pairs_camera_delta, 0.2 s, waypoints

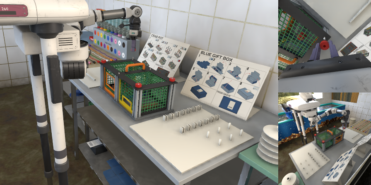R -35 -272 1499, -6 91 40, 10 -39 91, 28. Base. Camera 1405, 6 -91 -41

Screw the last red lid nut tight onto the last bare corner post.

position x=-1 y=+20 z=+9 rotation rx=+0.5 ry=-0.1 rz=+0.3 grip=-28
